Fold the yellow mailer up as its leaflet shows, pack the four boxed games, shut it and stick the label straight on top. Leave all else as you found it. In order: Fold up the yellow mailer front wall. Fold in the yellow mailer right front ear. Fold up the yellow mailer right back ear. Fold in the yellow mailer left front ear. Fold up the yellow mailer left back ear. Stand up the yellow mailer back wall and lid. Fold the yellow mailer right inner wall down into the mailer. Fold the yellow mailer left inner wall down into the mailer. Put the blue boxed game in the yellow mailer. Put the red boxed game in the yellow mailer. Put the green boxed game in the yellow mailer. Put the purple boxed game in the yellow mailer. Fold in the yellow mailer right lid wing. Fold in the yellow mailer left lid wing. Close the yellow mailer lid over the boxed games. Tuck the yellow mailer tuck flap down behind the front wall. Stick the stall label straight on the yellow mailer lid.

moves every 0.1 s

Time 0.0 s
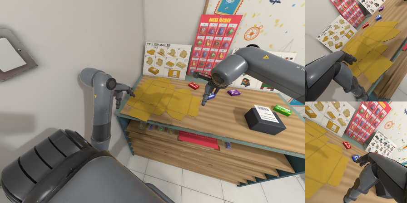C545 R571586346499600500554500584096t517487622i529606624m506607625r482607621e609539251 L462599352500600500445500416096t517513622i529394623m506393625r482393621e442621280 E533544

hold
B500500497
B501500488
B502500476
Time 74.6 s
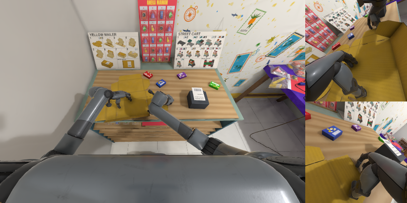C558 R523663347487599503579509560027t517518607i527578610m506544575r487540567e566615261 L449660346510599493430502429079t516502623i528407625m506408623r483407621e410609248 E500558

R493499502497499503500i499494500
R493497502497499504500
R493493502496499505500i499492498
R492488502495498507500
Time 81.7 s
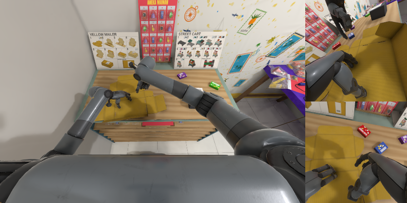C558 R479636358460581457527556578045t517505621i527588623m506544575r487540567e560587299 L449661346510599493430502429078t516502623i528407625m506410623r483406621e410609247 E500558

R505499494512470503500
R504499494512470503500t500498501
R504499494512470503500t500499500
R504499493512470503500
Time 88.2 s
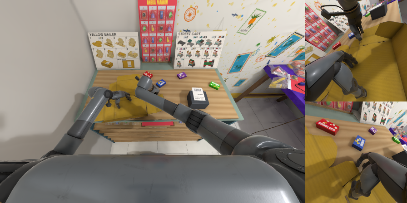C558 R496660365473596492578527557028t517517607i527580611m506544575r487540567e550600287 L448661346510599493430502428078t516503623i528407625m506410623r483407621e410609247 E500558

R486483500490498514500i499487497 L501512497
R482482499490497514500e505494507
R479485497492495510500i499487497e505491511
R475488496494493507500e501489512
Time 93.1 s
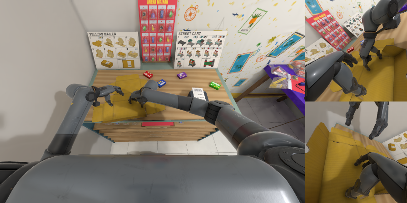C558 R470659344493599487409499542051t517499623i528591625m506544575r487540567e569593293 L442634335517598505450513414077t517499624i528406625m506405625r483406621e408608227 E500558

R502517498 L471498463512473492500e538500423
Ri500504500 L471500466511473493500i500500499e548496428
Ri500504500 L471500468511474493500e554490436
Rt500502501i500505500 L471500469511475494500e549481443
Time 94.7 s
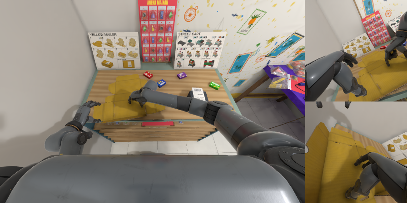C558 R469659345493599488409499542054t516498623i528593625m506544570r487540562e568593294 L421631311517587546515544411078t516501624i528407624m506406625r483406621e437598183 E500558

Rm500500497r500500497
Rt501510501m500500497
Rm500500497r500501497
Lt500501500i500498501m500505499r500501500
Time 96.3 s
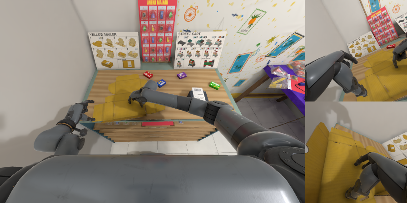C558 R469659345493599489409498542055t516498623i528593625m506545564r487542557e568593294 L416623311511588546522543412055t517502624i528405625m506456575r487460567e424591180 E500558

L497500501502498500500i500504500e482484495
L508526499502503500500t500490501i499512501m500500497r500500498e500496497
Ri500493500 L515543497501506499500t499500500i500502500m500500499r500500499
L515545495499507498500t499501500i500497500r500500501
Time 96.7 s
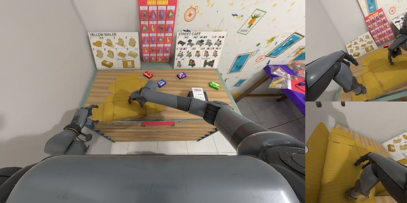C558 R469659345493599488409499542055t516498623i528593625m506545564r487542557e568593294 L420634308514587547518545412048t517498624i527412625m506456574r487460566e421587179 E500558

L511542497499505498500t500504499m500500501r500500501
Rt501509501i500494501m500500501 L504541502m500500501
Rt501507501i500495501m500499502r500500501 L499538510499501499500
Rt501506501i500496501m500499503r500499503 L494532520
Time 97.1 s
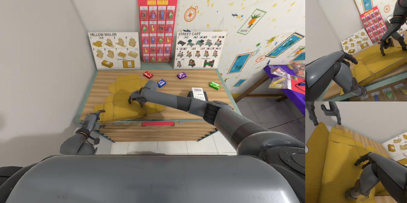C558 R469659345493599488409499542054t516498623i528593625m506545565r487542557e567593294 L421651310517587546515544411053t517501624i528407625m506456575r487460567e422592182 E500558

Rt501505501i500497501m500499504r500499504 L491519527497501498500
Rt501504501i500498500m500500504r500499504 L489502531495501497500
Rm500500504 L492491534492501495500
Rt501508501i500495500m500500502 L500490536489501493500
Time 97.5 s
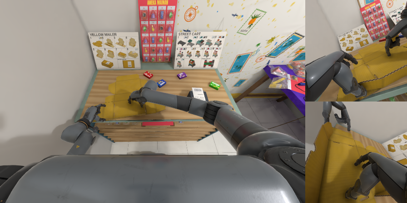C558 R469659345493599488409499542054t516497623i528593625m506544570r487541562e568593294 L419651322523590538516535408054t517502623i528407625m506456575r487460567e411596195 E500558

Rt501507501m500500499 L511492535488502493500t500499500
Rt501506501i500496501m500500499 L520495531487502494500t500498500
Ri500497501 L526499525487500497500
Rt501505501i500498501m500500501 L531503518488499501500t501497501e502515531
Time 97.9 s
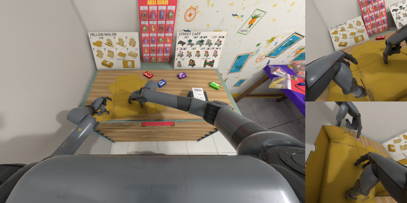C558 R469659345493599488409499542054t516497623i528592625m506544569r487541562e568593294 L428650333530593521517516403054t516502623i528407625m506456575r487460567e400598212 E500558

Rm500500502r500500501 L533509510489499505500e509517525
L533514501489499507500
Rt501508501i500495501 L529517493491499507500
Rt500510501i499493500m500500498r500500498 L523518486
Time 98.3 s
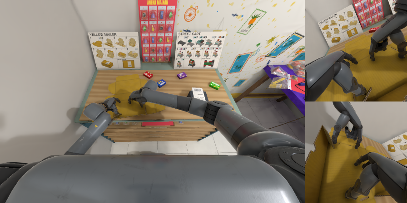C558 R469659345493599488409499542054t517497623i528592625m506544571r487541563e568593294 L441655331521598508517504402051t517499624i528407625m506456575r487460567e405605220 E500558

Rt500511501i499492500m500500497r500500497 L515516486498500501500
Rt500513501i499490500m500500497 L506509493t501501499
Rt501511501i500491501m500500497r500500497 L500498501499500500500t501501499i500504498
Rt501509501i500494501m500500497r500501498 L495483509t500499494i499510490
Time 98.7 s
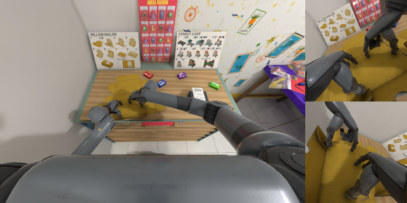C558 R469659345493599488409499542054t516497623i528592625m506544567r487541559e568593294 L444656329520598506517503401046t517495624i528410624m506456575r487460567e408606218 E500558

Rt501507501i500495501 L490465514t500492487i499512486
Rt501506501i500496501m500500501r500500501 L488453513501500499500t500490485i499511487
Rt501505501i500497501m500500503r500500503 L481457508500493499500t500491488i500503493
Ri500498500m500500504r500499503 L469472502497482499500t500498495i500504497
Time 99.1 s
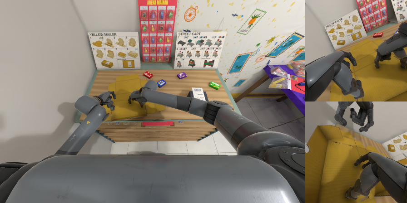C558 R469659345493599488409499542054t516497623i528593625m506544568r487541560e568593294 L437638332520598508525503403028t517484608i527422610m506456575r487460567e403604221 E500558

Ri500497500m500500503r500499503 L460489498496474499500t500499499i500499500e506503495
Rt501508501i500494501m500500501r500500501 L457503496495471500500t500498500i500504499m500500499r500500499
Ri500495501m500500499 L456510494494469501500t500498500i500502500m500500501r500501500
Rt501506501i500496501 L456512494494468500500t501497499i500504499m500500499r500500499
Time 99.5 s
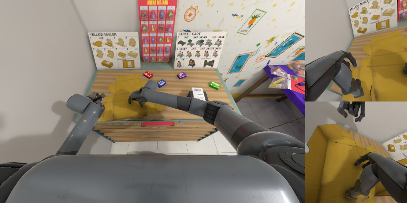C558 R469659345493599488409499542054t516497623i528593625m506544569r487541562e568593294 L421637330517598509559497419025t517482608i527425609m506456575r487460566e407606219 E500558

L456512494494468500500t500500499i500501500m500500501r500500501
Rt501508501i500495501r500500499 L456512494494468501500i500499500
Ri500494501m500500499 L460520495494471501500t500501500e509507511
Rt501509501r500500498 L466532497495475500500i500499500e508506510
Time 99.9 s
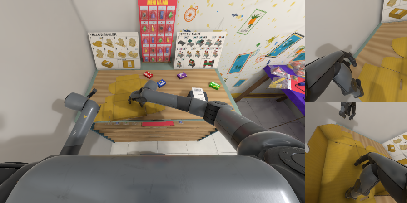C558 R469659345493599488409499542054t516498623i528593625m506544568r487541561e568593294 L401645325513599508591491459025t517482607i527425609m506456575r487460567e412610222 E500558

Rt500511501i499491500m500500498r500501498 L476540499497483500500e508506506
Rt500512501i499490500m500500497r500501497 L489542501498493501500e507504501
L497537502e505502499
Rt501511501i500492501m500501498r500501498 L500527502e503501499
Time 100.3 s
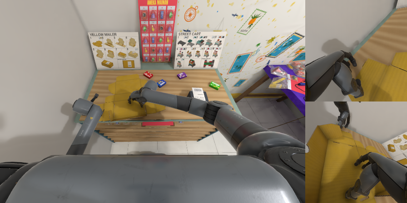C558 R469659345493599488409499542054t516497623i528592625m506544565r487542558e568593294 L396659325512599507595491469025t518482607i527425609m506456575r487460567e415612224 E500558

Rt501509501i500494501 L500519502
Rt501507501i500496501m500500501r500500501 L500514502
Rt501506501i500497501m500499503r500499503 L501510503
Rt501505501m500499504r500498504 L504505503
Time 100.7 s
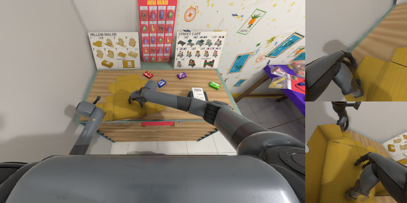C558 R469659345493599488409499542054t516498623i528593625m506544567r487542559e568593294 L397665325512599507595491469025t518482607i527425609m506456575r487460567e416612224 E500558

Ri500498500m500500504 L506503503
Rt501507501i500495500r500499502 L506503503
Rt501510501i500492500m500500499r500501500 L505503503
Rt501509501i500493501r500501498 L504503503i500500501
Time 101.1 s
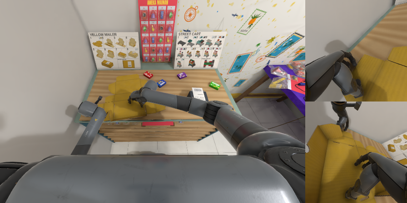C558 R469659345493599488409499542054t516497623i528593625m506544569r487541561e568593294 L399665325511599508595492469026t518482607i527424608m506456575r487460567e417613224 E500558

Rt501507501i500495501m500500498
Rt501506501i500496501r500500499 L503503504
Ri500497501m500500501r500499501
Rt501505501m500500502r500499502 Li500502500
Ri500498500m500500503r500499503 Li500503500
Rt501507501i500496500 L504503503
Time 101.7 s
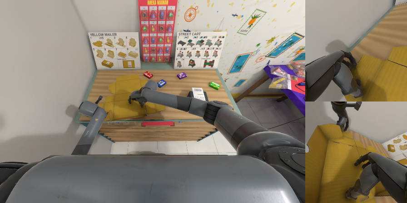C558 R470659345493599489409498542054t516497623i528592625m506544569r487541561e568593294 L399665325511599508595492469026t518482607i527424609m506456575r487460567e418613224 E500558

Rt501510501i500493500m500500499r500500499 L507502503
Rt501509501i500494501m500500497 L508501503499501498500i500504500
Rt501508501i500496501r500501498 L507500503499501497500
Rt501507501i500497501m500500499 L506498504499501496500i499508499
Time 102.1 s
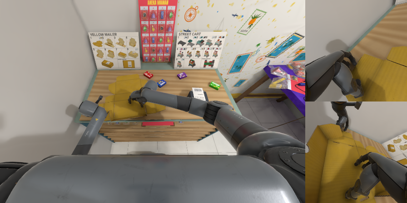C558 R470659345493599489409499542054t516497623i528592625m506544568r487541561e568593294 L400664325512599507595490470028t518482607i527420610m506456575r487460567e418613224 E500558

Rt501506501m500500501r500500501 L505497504499502496500i499509498
Rt501505501i500498500m500500502 L505493504498502495500i499511498
Rm500500503r500499502 L507489505497502492500i499512497
L510485505497502490500i499513497
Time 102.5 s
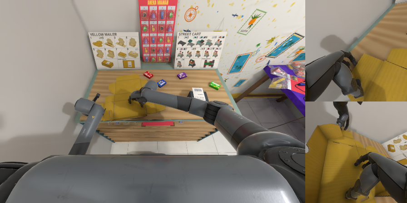C558 R470659345493599489409498542055t516496623i528592625m506544569r487541562e569593294 L401661325520598505594482470028t517482607i527419611m506456575r487460567e418613225 E500558

Rr500500502 L513484505497502489500i499514496
Ri500500501m500500501 L517484506496502489500i499515495
Rt501505501m500500501 L520487506496502489500i499516495e500501512
Rm500500502r500500501 L523491506496502491500
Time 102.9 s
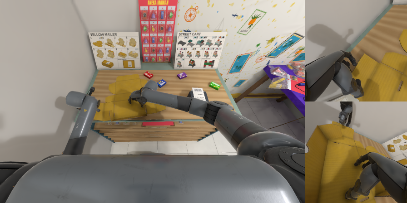C558 R470659345493599489409498542055t516496623i528591625m506544571r487541563e569593294 L404653326531595502591470472027t517482607i527423608m506456575r487460567e418614230 E500558

Rt501505501 L525496505497502494500i499512499
Rt501509501i500495500m500499500 L516490508i500497502
Rt501512501i499491500m500500497r500500497 L506481510500501501500i501491503
Rt501515501i499488500 L499484521501500506500i501490503
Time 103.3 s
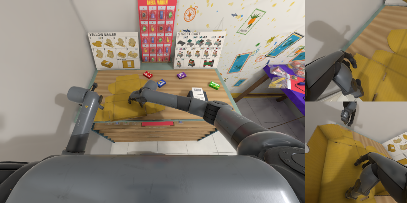C558 R469659345493599488409499542054t516498623i528593625m506543572r487541564e567593294 L412648327538593500589464471021t518482607i526433607m506456575r487460567e418614233 E500558

Rt501513501i499490501m500500497 L498496539504500513500
Rt501510501i499492501m500500497r500500497 L499511549505500517500
Rt501508501i500494501m500500497 L499523547505500516500e498496530
Rt501507501i500496501r500501498 L499531533504500511500e500498519
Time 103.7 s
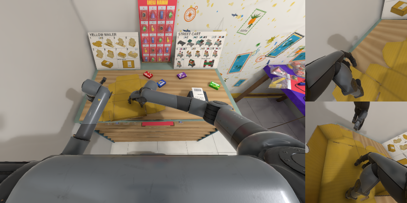C558 R469659345493599488409499542054t516497623i528592625m506544567r487541559e567593294 L411650345516598505594486469025t518482607i527425609m506456575r487460567e417613247 E500558

Rt501506501i500497501m500500501r500501501 L499534516e503501506
Rt501505501m500500502r500500502 L499532506501500501500e504502500
Rt501506501i500497500m500500503r500500503 L499526503e502501498
Rt501509501i500494500m500500501r500500501 L499520502
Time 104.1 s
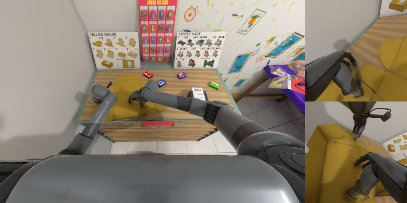C558 R469659345493599489409498542054t516497623i528592625m506544568r487541560e568593294 L411661349512599507595491469025t518482607i527425609m506456575r487460567e419613249 E500558

Rt501512501i500492500m500500498r500500499 L500515502
Rt501511501i500493501m500500497r500500497 L502510502
Rt501509501i500495501 L505506503
Rt501507501i500496501r500500499 L508504503
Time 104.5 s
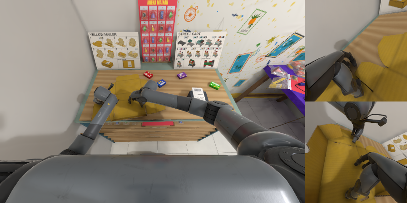C558 R469659345493599488409499542054t516497623i528592625m506544566r487541559e568593294 L412665350512599508595491469025t518482607i527425608m506456575r487460567e419614249 E500558

Rt501506501i500497501m500500501r500500501 L508503503i500500501
Rt501505501i500498500m500500503r500500503 L506503503
Rm500500504 L505504504
Rt501506501i500497500r500500503 L505504504
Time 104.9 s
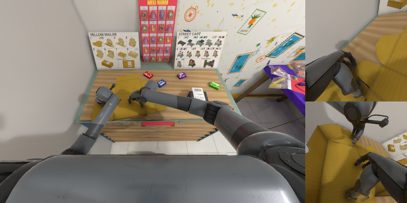C558 R470659345493599489409499542054t516497623i528592625m506544569r487541561e568593294 L414665350511599508595492469026t518482607i527424609m506456575r487460567e421614249 E500558

Rt501506501i500498501
R504517498t501505501m500500501 L505504504i500502501
Ri500499501r500499501 Li500503501
R504517498i500499500m500500501
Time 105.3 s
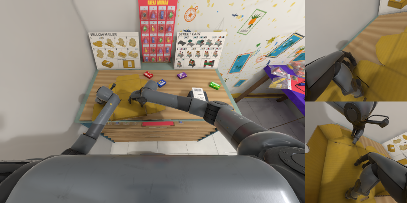C558 R470659345493599489409498542054t516497623i528592625m506544571r487541563e568593294 L414665350511599508595492470027t518482607i527423609m506456575r487460567e421614250 E500558

Rt501509501i500494500 L504496504i500504500
Rt501511501i499492500m500500497r500500497 L504480504i500505500
Rt501510501i500493501 L503461504
R504517498t501509501i500495501 L502447503i500507499e493496507
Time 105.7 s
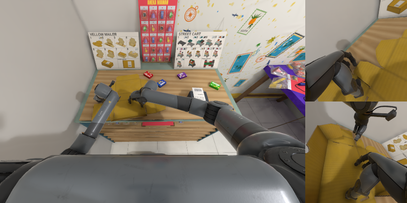C558 R470659345493599488409499542054t516497623i528592625m506544569r487541561e568593294 L415656350512599508595491469025t518482607i526426610m506456575r487460567e421614250 E500558

Rt501507501i500496501m500500498r500501498 L493451492i500502499
Rt501505501i500497501m500501500r500501500 L479467475i500498500
Rm500500501r500500501 L469486461
Rt501504501i500498500m500500503r500500502 L464500454
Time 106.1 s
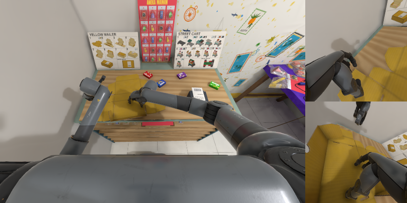C558 R469659345493599488409499542054t516498623i528593625m506544568r487541560e568593294 L408640339512599508595491469025t518482607i526426609m506456575r487460567e415613241 E500558

R503517498t501507501i500496500 L467516458e489494449
Rt501510501i500492500m500500499r500500499 L474532468e494493457
Ri500493501m500500497r500500498 L484542481e500496472
R504517499t501508501i500495501 L493544494
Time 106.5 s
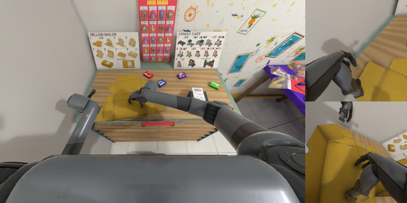C558 R469659345493599489409499542054t516497623i528592625m506544568r487541560e568593294 L397652324512599508595491469025t518482607i526426609m506456575r487460567e413611223 E500558

Rt501507501i500497501m500500499 L499537502
Rt501506501m500500501r500500501 L500526503
Rt501505501i500498500m500500502r500500502 L500519503
R504517498m500500503r500500503 L499515502
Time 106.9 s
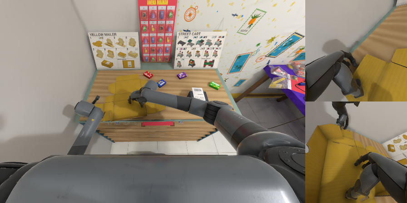C558 R469659345493599488409498542054t516497623i528592625m506544568r487541561e568593294 L397664324512599507595491469025t518482607i526425609m506456575r487460567e415612223 E500558

Rt501506501 L501510503
Rt501505501 L504505503
Ri500498501m500500501 L507504503
Rt501504501i500499501m500500501r500499501 L507504503
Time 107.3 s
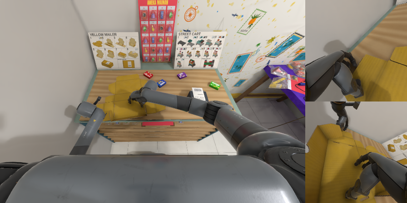C558 R469659345493599489409499542054t516497623i528593625m506544570r487541563e568593294 L398665324512599508595491469025t518482607i527426608m506456575r487460567e416612223 E500558

Rm500500502 L506504503i500499501
Rt501505500i500498500 L505504503t499500501
Rt501508501i500494501m500500499 L504504503
Rt501513501i499490501m500500497r500501498
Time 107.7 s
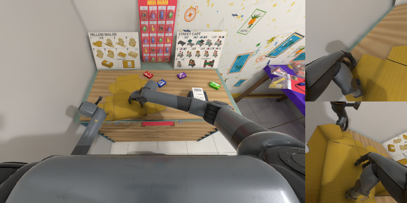C558 R470659345493599489409499542054t516497623i528593625m506544572r487540564e568593294 L399665324511599508595492469025t517482607i527424609m506456575r487460567e417612223 E500558

Rt501511501i500492500r500500497
Rt501509501i500494500m500500497r500500497 Lt500501501i500501501
Rt501508501i500495500m500500497r500500497 Lt500502501
Rt501506501i500496501m500500498r500501499 L504504503
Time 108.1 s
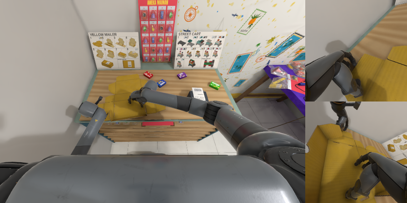C558 R470659345493599489409499542054t516497623i528593625m506544568r487540561e568593294 L400665324511599508595492469025t517481608i527424609m506456575r487460567e417612223 E500558

Ri500497501m500500501r500501501 L509504504
Rt501505501i500498501m500500503r500500502 L510503505499501498500i500502501
Rm500500503r500500503 L508501505499501497500
Rt501504501i500499500m500500503 L507499505499501496500t501497499i500504500m500500499r500500499
